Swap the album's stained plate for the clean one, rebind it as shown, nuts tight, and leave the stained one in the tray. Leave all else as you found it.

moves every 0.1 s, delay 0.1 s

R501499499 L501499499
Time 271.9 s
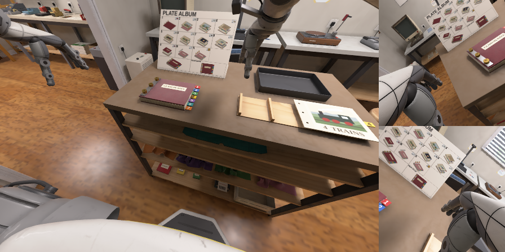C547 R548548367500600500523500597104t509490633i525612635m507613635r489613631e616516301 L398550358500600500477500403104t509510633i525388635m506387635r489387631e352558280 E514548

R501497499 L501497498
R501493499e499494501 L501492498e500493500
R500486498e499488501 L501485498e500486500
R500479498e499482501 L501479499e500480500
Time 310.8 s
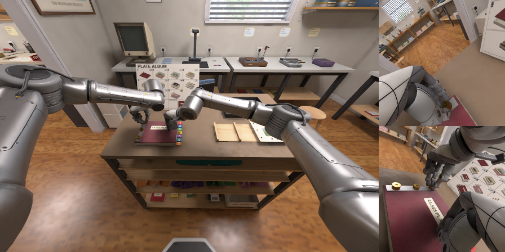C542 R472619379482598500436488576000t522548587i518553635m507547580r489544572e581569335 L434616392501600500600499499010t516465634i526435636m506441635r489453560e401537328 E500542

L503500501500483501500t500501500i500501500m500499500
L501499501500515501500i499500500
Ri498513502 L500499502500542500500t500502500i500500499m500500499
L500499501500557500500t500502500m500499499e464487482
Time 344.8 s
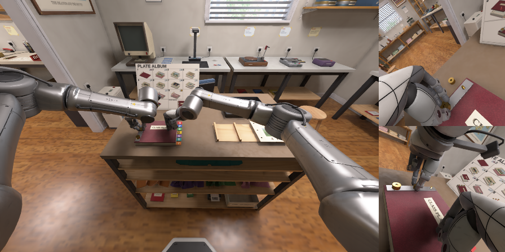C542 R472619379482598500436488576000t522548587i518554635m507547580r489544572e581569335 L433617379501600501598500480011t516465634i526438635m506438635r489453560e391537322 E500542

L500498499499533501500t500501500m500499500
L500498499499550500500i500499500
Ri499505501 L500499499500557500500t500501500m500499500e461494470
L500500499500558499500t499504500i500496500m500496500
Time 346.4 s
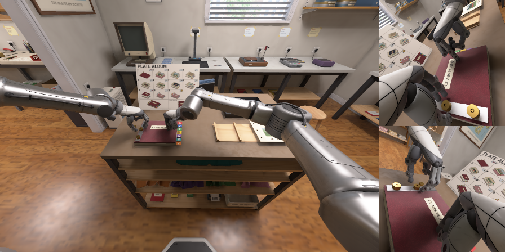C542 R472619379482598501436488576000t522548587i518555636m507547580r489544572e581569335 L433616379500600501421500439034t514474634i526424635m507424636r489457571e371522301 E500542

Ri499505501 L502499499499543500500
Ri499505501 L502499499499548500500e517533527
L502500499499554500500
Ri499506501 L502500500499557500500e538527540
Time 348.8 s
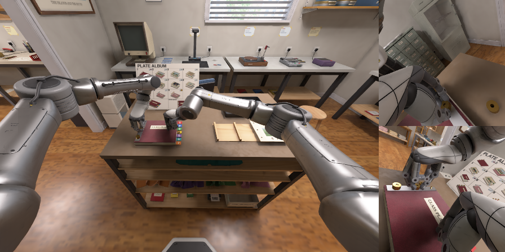C542 R472618379481598501436488576000t522548587i518554635m507547580r489544572e581568335 L434616379500600500516500599012t516465634i526436635m506439635r489457565e403546330 E500542

Ri498508501 L499499499500440500500t500488496r500499497
L499499499500440500500t500488497r500499498e463494477
L499498499500440499500t500489497
L499498499500440499500t500489497i499505499m500504499r500498499e456487466
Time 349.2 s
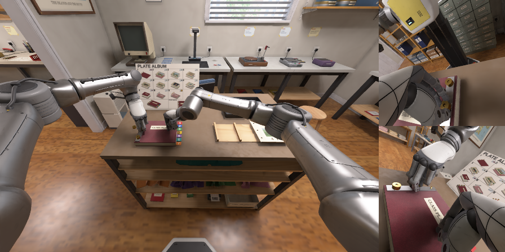C542 R472619379482598501436488576000t522548587i518554635m507547580r489544572e581569335 L434617379499600500437499578012t516465634i526437635m506438635r489455561e392545323 E500542

L499498499501441499500t500489497
L500498498501445499500t500489497e466479467
L500498498501452498500t500489497m500505498
L500498499501459499500t500489497
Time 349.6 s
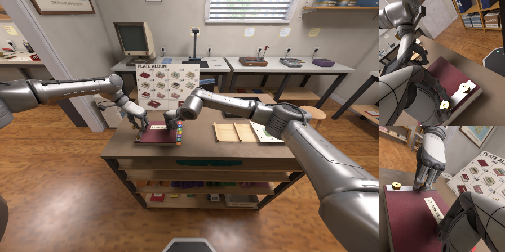C542 R472619379482598501436488576000t522548587i518554635m507547580r489544572e581569335 L434617379498600500400498506012t516465634i526436636m506438635r489453560e375538310 E500542

Ri498508501 L501499499501464499500t500490497e491477484
L501499499501468499500t499490497
L501499499501471500500t499490497
Ri498509502 L500499499501472500500t499490497
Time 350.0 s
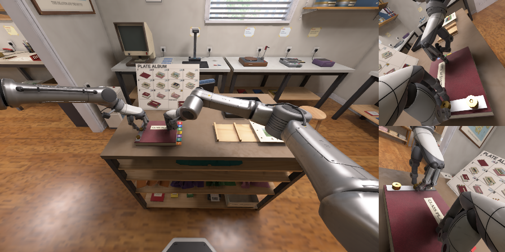C542 R472619379482598501436488576000t522548587i518554635m507547580r489544572e581569335 L434617379499600500411499455011t516464634i526436636m507438635r489453560e371528302 E500542

L500499499500474499500t499490497
L501499498500476499500t499490497i498506498
L502499498500477500500t499490497
L502500498501471500500t499490497
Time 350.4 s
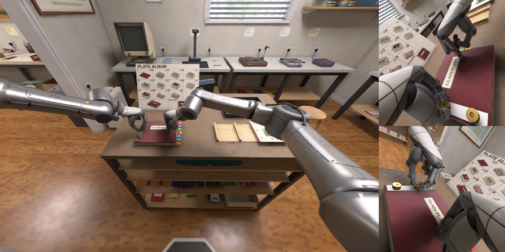C542 R472619379482598500436488576000t522548587i518555635m507547580r489544572e581569335 L433617379499600499433499426012t516464634i526436636m507437635r489453560e371521300 E500542

L501499498501462500500t499490497
L501499499501453499500t499490497
L502499500501447500500t499491497e510517518
L502499500501443500500t499491497
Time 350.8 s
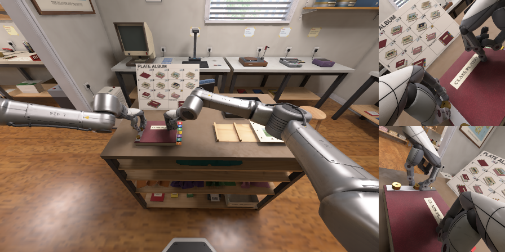C542 R472619379482598501436488576000t522548587i518555635m507547580r489544572e581569335 L434617379500600499479499402012t516464634i526435636m506437635r489453560e367532299 E500542

Ri498508501 L502499500501441501500t499491497e531505536
L501500500500440501500t499490497
L501499500500440501500t499490497e545501540
L501499500500440501500t499489497
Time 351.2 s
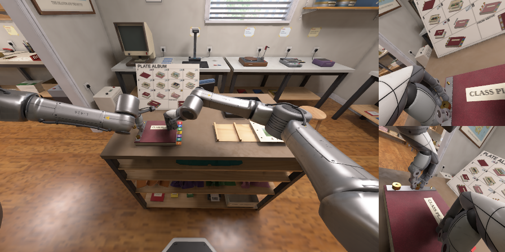C542 R472619379482598501436488576000t522548587i518555635m507547580r489544572e581569335 L433617379501600500558499418012t516465634i526437635m506438635r489453560e377535311 E500542

L501499500499441502500t499489497
L502499499499456502500t499495499i500502499m500502499
Lt500499500i500499500m500499500
L500499500500510501500t500501500e497498498
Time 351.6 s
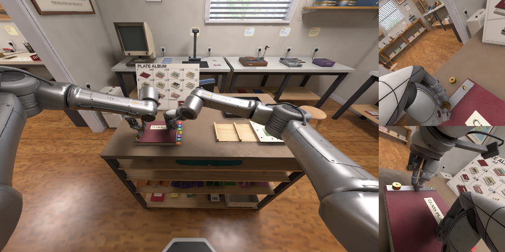C542 R472619379482598500436488576000t522548587i518554635m507547580r489544572e581569335 L433617379501600500598499482012t516465634i526437635m506438635r489453560e392537323 E500542

Ri498508502 L500498500500537500500t500501500i500499500
L500498500500552500500t500501500i500499500m500499500e469492477
Ri499507501 L500499499500557500500t500501500i500498500m500499500
Ri499505501 L501499499500558500500t499505500i500494500m500494500r500501501
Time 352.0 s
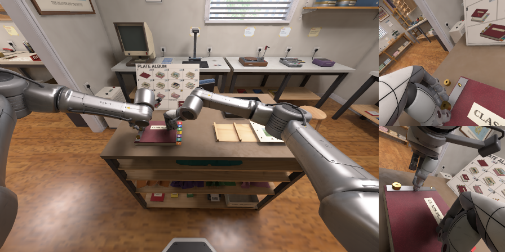C542 R472619379482598501436488576000t522548587i518555636m507547580r489544572e581569335 L434616379500600500584500445016t516467634i526435635m506436635r489453560e386535318 E500542

L501500499500558499500t499509500i500491500m500488499r500502505e462498464
L500500499500558498500t499507500i500492500m500487499r500501506
L500498499500558498500t500503500i500495500m500493500r500501506e474493468
L499498499501555498500r500501506
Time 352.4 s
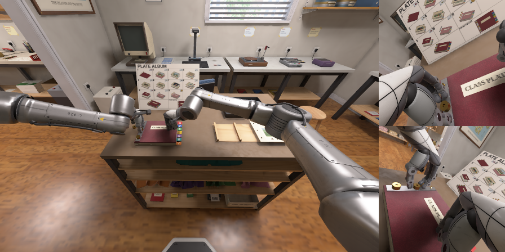C542 R472619379482598501436488576000t522548587i518554635m507547580r489544572e581569335 L434617379499600499517499401032t514475634i526427635m506425635r489455565e371533304 E500542

L500498500501550498500
L500498500500544498500m500501500r500501503e508472500
L501497501500535498500
L500496502500527499500e520472512
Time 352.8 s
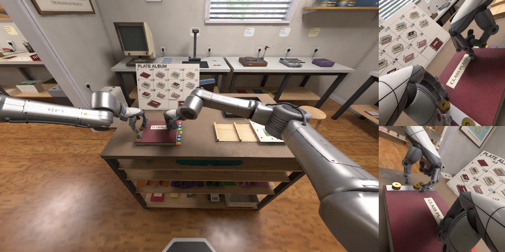C542 R472619379482598501436488576000t522548587i518554635m507547580r489544572e581569335 L434617378499600499447498415034t514475634i526425635m506424635r489456570e368526298 E500542

L500498502500523500500e511492509
L502499500500525500500e498519506
Ri499506501 L502499499499531500500
L500499498499538500500
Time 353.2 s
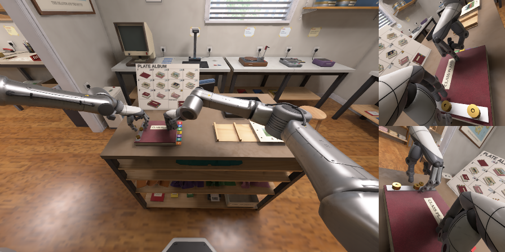C542 R472619379482598501436488576000t522548587i518554635m507547580r489544572e581569335 L433616379499600500419500441034t514475634i526425635m506424635r489457571e371522301 E500542

L502499499499544499500
L502499499499549499500e519533529
L502500500499554500500
L502501500499557500500e540525540
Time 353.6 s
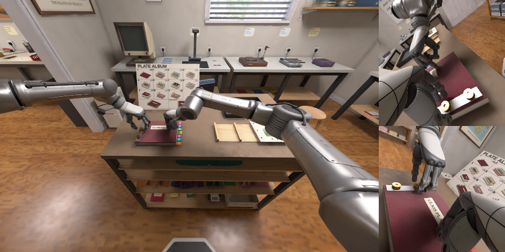C542 R472619379482598501436488576000t522548587i518554635m507547580r489544572e581569335 L434616379500600501400500497034t514475634i526425635m506424635r489457571e373537307 E500542

L501502499499558501500
Ri499507502 L501501499499558501500t501496500i500503500m500503500e549513536
L501500499499557502500t501495500i500505500m500505500
Ri499507501 L501499500499557502500t501495500i500505500
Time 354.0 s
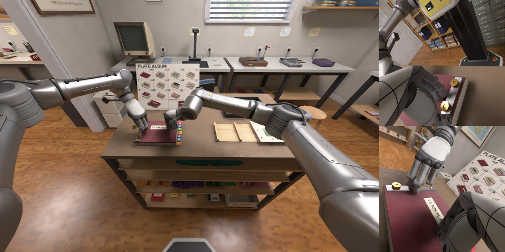C542 R472619379482598501436488576000t522548587i518554635m507547580r489544572e581569335 L434616379502600501430500571033t515474634i526425635m506425635r489457571e388544321 E500542

Ri499505501 L500501500500558503500t501495500i500505500m500505500e540503521
Ri499506501 L500501500500558503500t501496500i500505500m500505500e535492516
Ri499504501 L500500500500557503500t501496500i500505500m500505500e528484511
Ri499504501 L500500499500547502500t501496500i500506500m500505500e519486508
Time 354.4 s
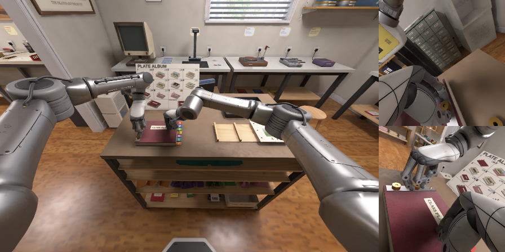C542 R472619379482598501436488576000t522548587i518556635m507547580r489544572e581569335 L434617379502600500504500600020t516468634i526432636m506431635r489457571e402544329 E500542

Ri499503501 L500499499500526502500t500501500i500506500m500505500
Ri499502501 Lt500501500i500501500m500505500
Ri500501501 L500500500m500505500
Lm500505500
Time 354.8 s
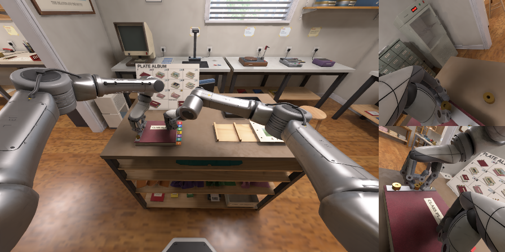C542 R472619379482598501436488576000t522548587i518556635m507547580r489544572e581569335 L434617378501600499546500589015t515468635i526436636m506437635r489457571e406540330 E500542

Lt501495499i499505499m500501499
Ri500501500 Lt501491498i499507499m500503498r500500498e500510501
Ri500499500 Lt501488497i499508498m500504497r500500497e497517500
Ri499500500 L499500500500493500500t501492498i499506498m500504498r500500497
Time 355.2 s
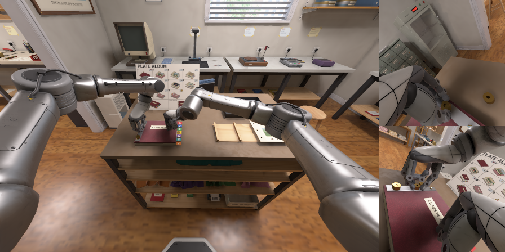C542 R472619379482598501436488576000t522548587i518555636m507547580r489544572e581569335 L434617379500600500546500589014t516467634i526436636m506438636r489457571e406541331 E500542

Ri499502501 L499499500501472500500t500492498r500500497
Ri500499500 L500499500501452500500t500491498r500500497
Ri500498499 L500499500500442500500t501490497i498506498m500505498r500500497
Ri500497499 L500499500499440500500t501489497i498507498r500500497
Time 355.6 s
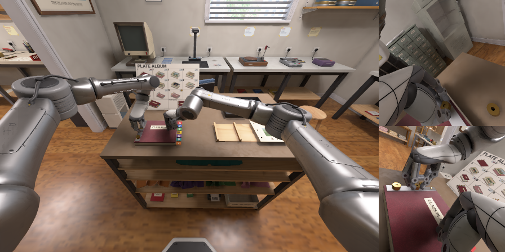C542 R472619379481598501436487576000t522548587i518555635m507547580r489544572e581569335 L434617379500600501512499599012t516466634i526437636m506438635r489456566e403545329 E500542

L499499500500440499500t501489497r500499497e469498484
Ri500497499 L499499499500440499500t500490497r500499497
L499499499500440499500t500490497m500506497e458489471
L500499499500440499500t500490497r500499498
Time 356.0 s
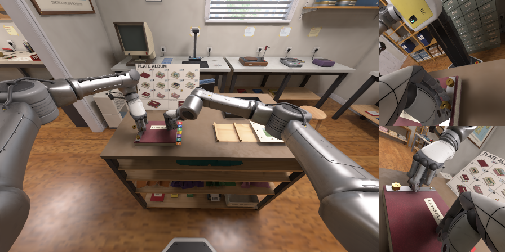C542 R472619379481598501436487576000t522548587i518554635m507547580r489544572e581569335 L434617379499600500433499575011t516465634i526437636m507438635r489456563e390545322 E500542

Ri500496499 L500498499501442499500t500490497
L499498499501446499500t500489497m500505498r500499499e467481467
Ri501496499 L499498499501453499500t500489497r500498499
L500498499501460499500t500490497
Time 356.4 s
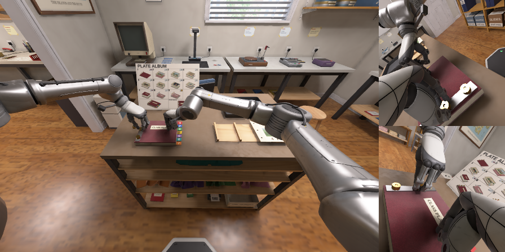C542 R472619379482598501436488576000t522548587i518553635m507547580r489544572e581569335 L434617379499600500400499503012t516465634i526437636m507438635r489455561e375538309 E500542

Ri501496499 L500499499501465499500t500490497e493475485
Ri500495498 L500499499501469499500t500490497
L500499499501471500500t500490497
L500499499500473500500t500490497
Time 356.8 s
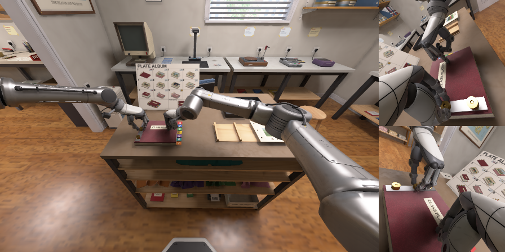C542 R472619379482598501436488576000t522548587i519553635m507547580r489544572e581569335 L434617379499600500412499453012t516465634i526437636m507438635r489453560e371527302 E500542

L500498498500475500500t500490497i498508497e503485497
L501499498500476500500t500490497
L501499497501476500500t500490497
L501499497501470500500t500490497
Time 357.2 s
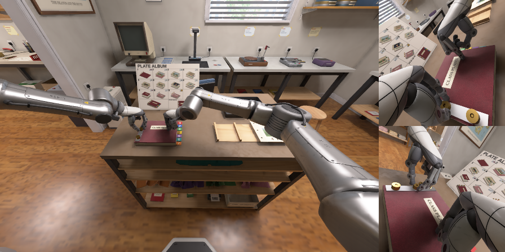C542 R472619379481598501436488576000t522547587i519551634m507547580r489544572e581569335 L434617379499600499434498425012t516465634i526437636m507438636r489453560e371521299 E500542

Ri500497499 L501499498501460500500t500490497
L501499499501451500500t500491497e502522510
L501499499501445500500t500491497
Ri500499500 L502499499501442500500t500490497
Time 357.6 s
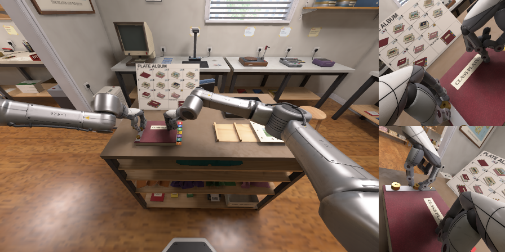C542 R472619379482598501436488576000t522547587i519551634m507547580r489544572e582569335 L434617379500600499482499402012t516465634i526437636m507438636r489453560e368531299 E500542

L502499499500441501500t500490497e534506538
Ri500498499 L501499499500441501500t500490498
Ri500497499 L502499499500440502500t500490498m499505498e544501539
L502499499500440502500t500489497
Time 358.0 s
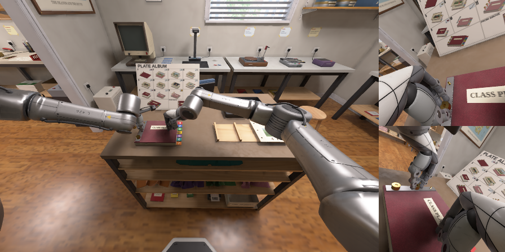C542 R472619379482598501436488576000t522548587i518553635m507547580r489544572e581569335 L434617379501600500561499421012t516466634i526438636m507438635r489453560e378535312 E500542

Ri501495498 L502499499499442502500t500490497i499505498m500504498
Ri501496498 L502499499499460501500t500496499i500502499m500501499
L501499499499486501500t500501500i500499500m501500500e514501509
Ri501495498 L501498500500517501500m500499500
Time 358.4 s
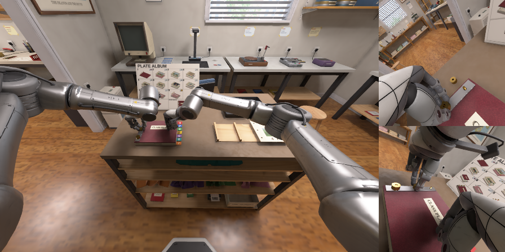C542 R472619379481598501436487576000t522548587i519552635m507547580r489544572e581568335 L434617378501600500599499483012t516466634i526437636m507438635r489453560e392537323 E500542

L501498500500541501500t500501500i500499500
L500498499500554500500t500501500i500499500m500499500e467493475
Ri501494498 L500499499500557500500t500502500i500498500m500498500
Ri501493498 L501499499500557499500t499506500i500493500m500493499r500501502
